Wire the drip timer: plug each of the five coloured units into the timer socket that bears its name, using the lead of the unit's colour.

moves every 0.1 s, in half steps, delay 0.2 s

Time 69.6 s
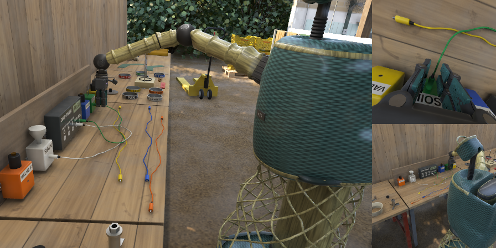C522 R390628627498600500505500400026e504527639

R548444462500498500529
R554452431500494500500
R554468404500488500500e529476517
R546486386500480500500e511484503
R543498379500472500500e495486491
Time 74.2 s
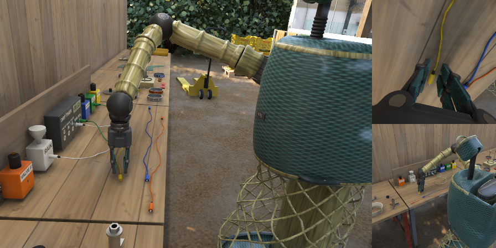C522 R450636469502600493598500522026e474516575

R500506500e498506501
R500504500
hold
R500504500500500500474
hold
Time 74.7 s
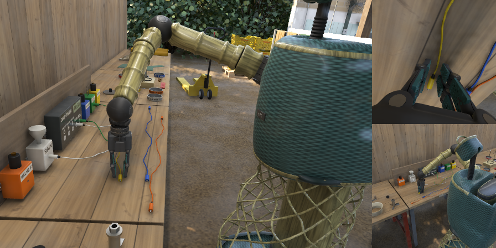C522 R450639469502600493598500522026e473518574

hold
hold
hold
hold
R500486500
R499468503
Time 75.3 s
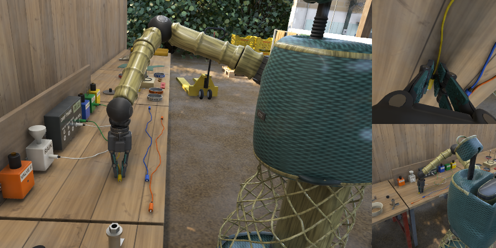C522 R450639469502600493598500522013e473519574

R493448513500506500500e512474519
R487438523500514500500e517470532
R476440537500526500500e520468539
R470452550502538499500e521468541
R466466556502548499500e521474541
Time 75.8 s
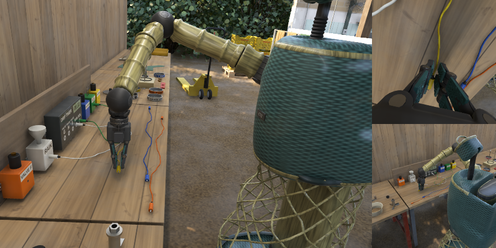C522 R448628473501600493599500514013e477511581

R464476557502556499500e519478537
R465484554500558500500e517482532
R465490554500556500500e517482527
R465494554500554500500e516486526
R464496557502556499500e515488524
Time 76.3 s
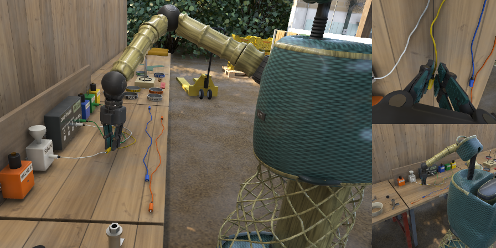C522 R438620488498600493594500466013e482505591

R462498558502558499500e513488520
R464500557502556499500e512490519
R465502554500556500500e510490515
R462502553501556502500e510492515
R461502554503556501500e506496512
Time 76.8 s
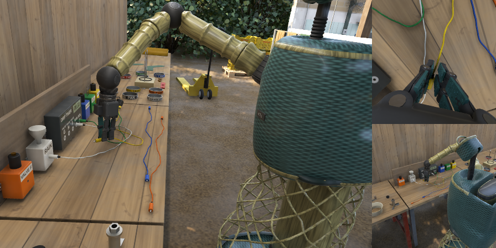C522 R428620504496600496563499422013e486503598

R459506555502554499500
R452512559500552500500
R445516558500546500500
R441522551500532500500
R443526539501516502500e487532500
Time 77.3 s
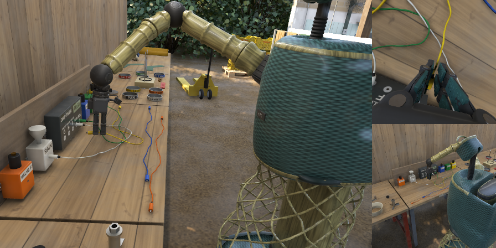C522 R417621518494600499520500402013e487502600

R456524523501506502500
R472520510
R483512502
R490506498
hold
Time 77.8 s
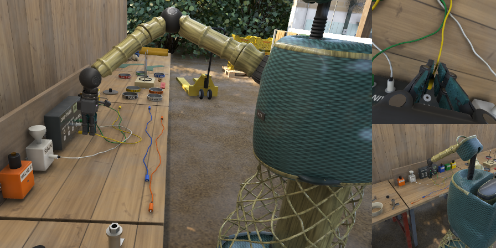C522 R404628527494600499504500400013e484509599

hold
hold
hold
R500500500
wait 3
R493498495
R485498492
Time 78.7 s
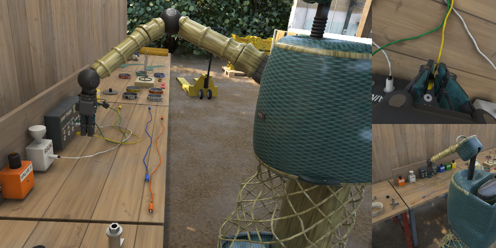C522 R402629527494600500505500400013e483510598

R480500492501500502500
R483500493
R487498496501502502500
R487498498
R490500498
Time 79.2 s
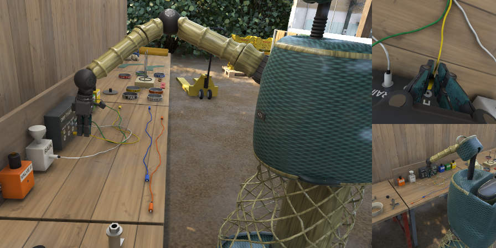C522 R398629526493600500504500400013e481511595

R490500498
R490498498
R488498499
R487498500
R485498501
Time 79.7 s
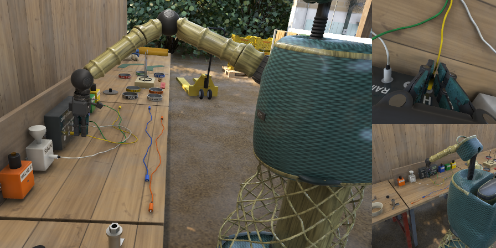C522 R396629525494600500504500400013e480512593

R484498499499500503500e496510502
R484500499
R485500501
R483500502
hold
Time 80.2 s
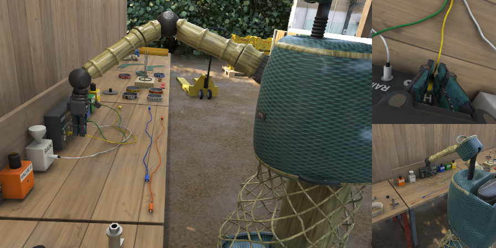C522 R394629525495600500504500400013e480514593

hold
R489500501
R496500500
R500500500
R503500501
hold
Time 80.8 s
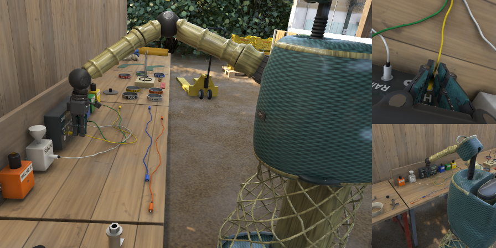C522 R395629525494600500504500400013e480513594

R503498501
hold
hold
R503498501500500500512
hold
hold
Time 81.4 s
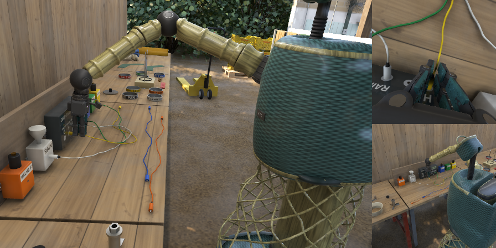C522 R395629525493600499504500400017e480513594

hold
R506492499
R514480502
R525462509500502500503
R535446524e532462540
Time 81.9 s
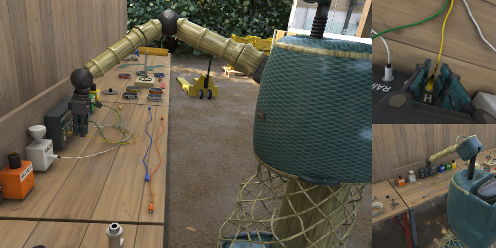C522 R396628526493600500504500400025e481512595

R539448549500504500528e539468558
R533462577499512498500e545476569
R524480602501524497517e544486572
R515496616501536497500e542494568
R509504622501546497500e540500563
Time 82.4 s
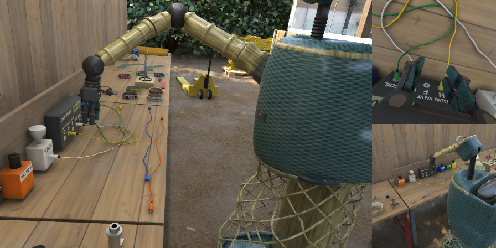C522 R405616543493600500494500400056e492503611

R508506620499554498500e539502557
R508506620499558498500e536502551
R507506622501558497500e538502550
R508504620501558497500e536506547
R508506620501558497500e537506544
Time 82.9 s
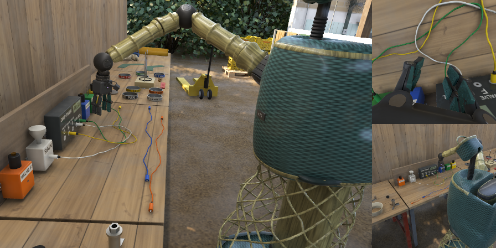C522 R406617577495600502446499416056e503504628

R508506620499558498500e535506541
R508504620500558500500e535508541
R508506620502558499500e531514538
R508506620501556497500e529516534
R507508618499548498500e526520534
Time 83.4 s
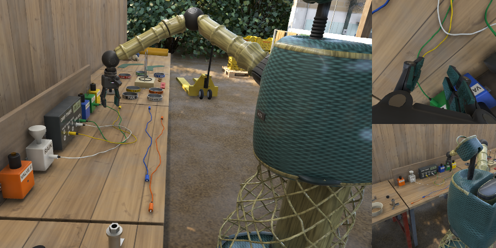C522 R408619611498600504409500458056e513507640

R507512618500540500500e526522532
R507518609503528501500e518524527
R506526589502516499500
R506528563500508500500
R503528537
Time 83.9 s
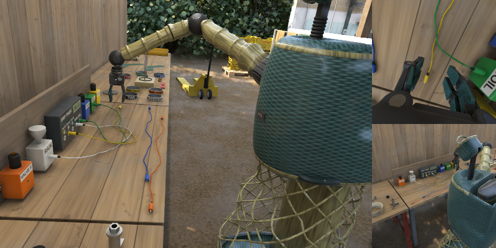C522 R410622639500600503401500489056e518512647

R501520515
R501514502
R502506495
hold
hold
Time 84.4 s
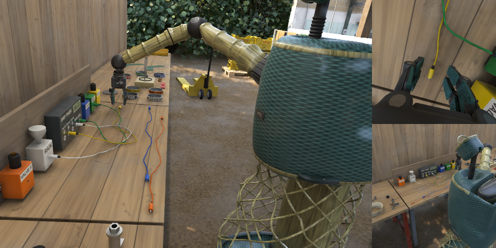C522 R410629647500600503400500491056e518516649

R502496495
hold
hold
hold
hold
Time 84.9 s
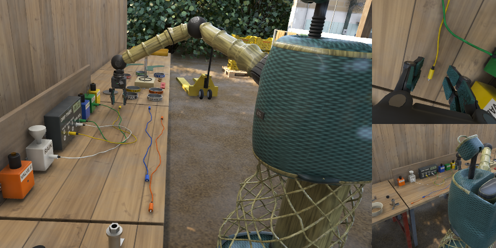C522 R410629647500600503400500491056e518515648

hold
hold
hold
R502506504
hold
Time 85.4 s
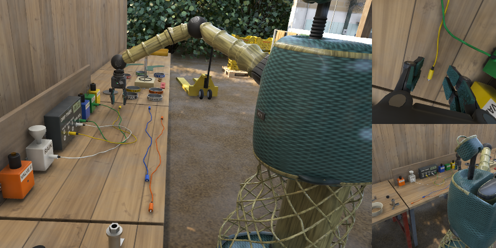C522 R410629646500600503400500491056e518516648

hold
hold
hold
hold
hold
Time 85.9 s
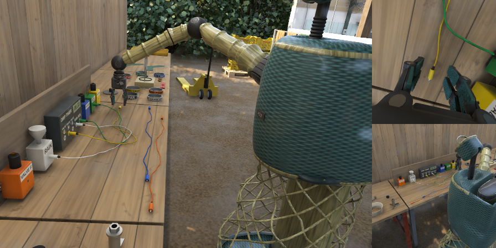C522 R410630647500600503400500491056e518516649

hold
hold
hold
hold
hold
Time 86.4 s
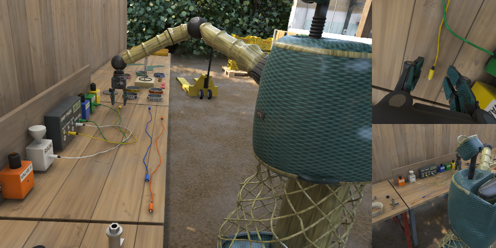C522 R410630647500600503400500491056e518516649

hold
hold
hold
hold
R500498500
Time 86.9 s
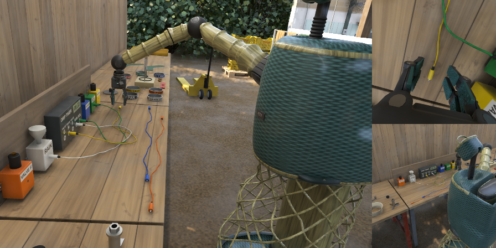C522 R410629647500600503400500491056e518516649

hold
hold
hold
hold
hold
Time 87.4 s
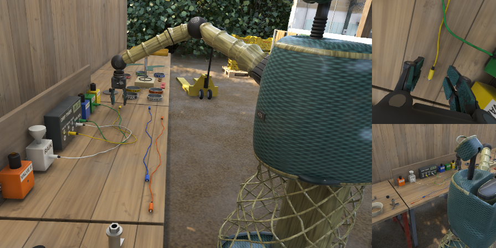C522 R410629647500600503400500491056e518517649

hold
hold
R503498496
hold
hold
hold
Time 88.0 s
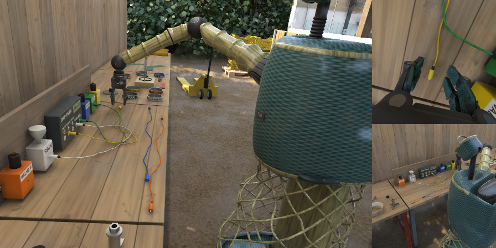C522 R410629647500600503400500491056e518516649

hold
hold
R501498497
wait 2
R500498500
hold
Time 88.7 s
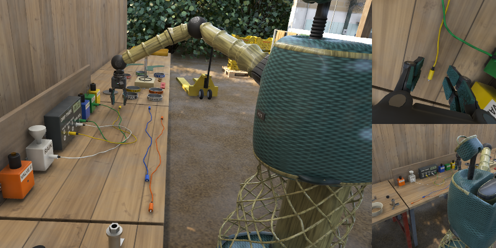C522 R410629646500600503400500491056e518516649

R502500499500500500484
R502510499
R501520497500500500473
R498528496e492514497
R499530498e490518498
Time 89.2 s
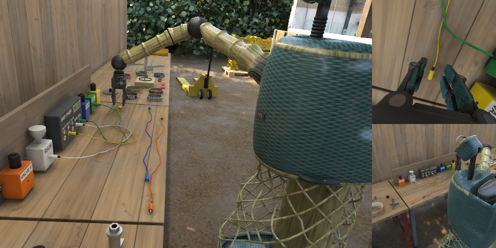C522 R410630647500600503400500491040e518517648

R502526499e493514499
R501516497e495508498
R501510497e499502498
R501504497e500502500
R501500497e500502500
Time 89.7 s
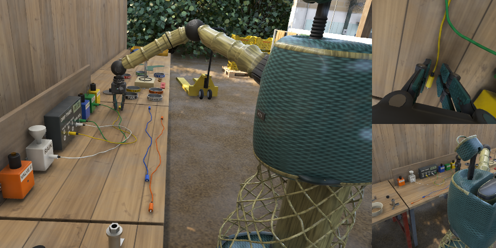C522 R410638646500600503400500491025e515520648

R501500497e500502500
R501500497e500502500
Re500502500
R501500497502500499475
hold
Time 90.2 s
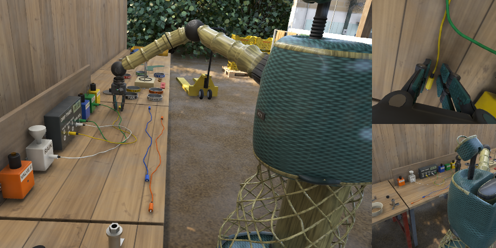C522 R410639646500600503400500491025e515520648

hold
hold
hold
hold
hold
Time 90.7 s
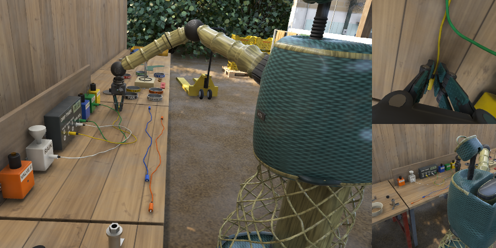C522 R410639646500600504400501491012e515520647

R502486499
R502472499
R500462500501494502500
R500460500500484500500e519490510
R500462500500470500500e519500515
R501466502500458500500
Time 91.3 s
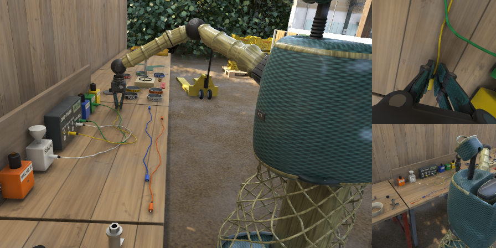C522 R410633646499600504401500487012e518518649

R499468503500448500500
R499468503500446500500
R498472505500444500500
R497472508500444500500e515512515
R496476513500446500500
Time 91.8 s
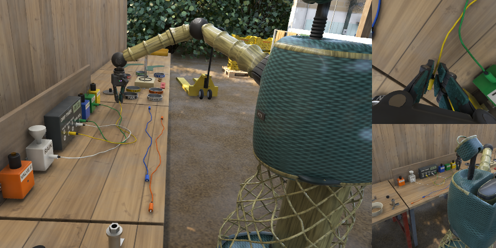C522 R410624648498600503416500446012e522518652

R496480518500446500500
R493488522500444500500
R492496524500444500500
R490502523502446499500e496520502
R485508519503446501500
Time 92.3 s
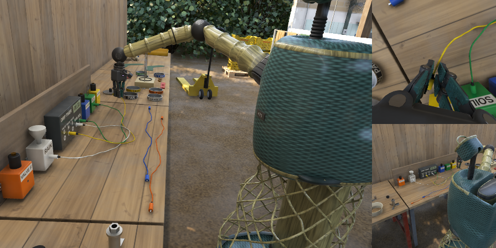C522 R408619652498600501450500413012e524520654

R481512515501450502500
R476514510500456500500
R473516505502470499500
R473518500503482501500
R476518497
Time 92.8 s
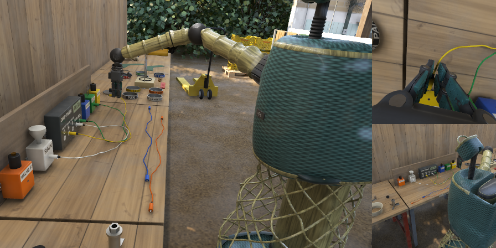C522 R403623658498600499499499400012e517525651

R479514495
R487508496
R493504495
hold
hold
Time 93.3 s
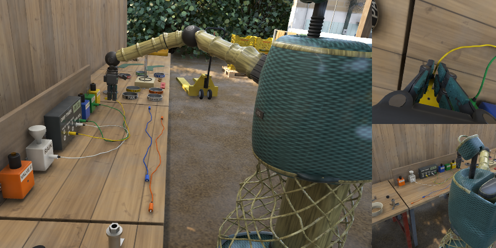C522 R396628658498600500504500400012e512527647

hold
hold
hold
hold
hold
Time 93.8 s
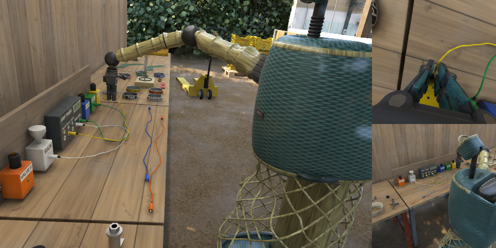C522 R396628658498600500504501400012e512527647

hold
R501504502
R501506502
hold
hold
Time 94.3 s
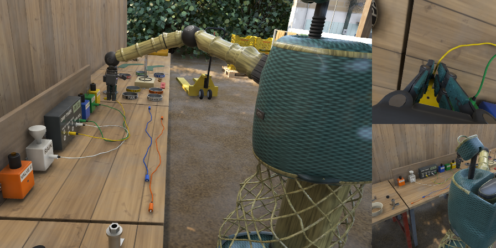C522 R396628658498600500504501400012e511528646

hold
hold
hold
hold
R502498499
